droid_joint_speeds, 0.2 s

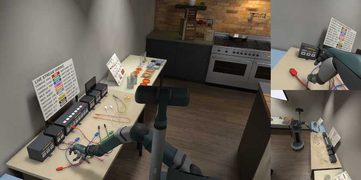R joints -79 54 84 -24 28, 178 753 936, -18 55 -82, 53 76 39, 22, tips 15 21 124, 15 72 125, 6 43 74. Torso joints 647. Base. Camera -773 114 2043, 86 20 -48, 24 -97 3

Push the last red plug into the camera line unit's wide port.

[-0.03, 0.21, -0.08, -0.21, 1.64, 0.77, 0.000, 0.000, 0.000, 0.000, 0.000, 0.000, 0.000, 0.000, 0.000, 0.000, 0.000, 0.000, 0.00]
